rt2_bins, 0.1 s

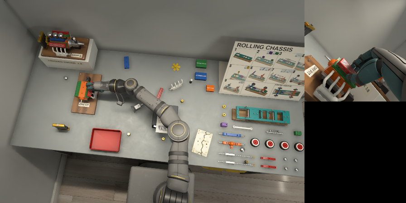R 517 433 96, 5 71 -71, -6 71 70, 12, tips 13 26 104, 17 51 105, 3 50 106. Base. Camera 139 89 1153, 31 3 -95, 11 -99 0

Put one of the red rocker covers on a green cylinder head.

0 128 129 127 128 128 128 255 128 128 128 128 128 128 128 128 128 128 128 128
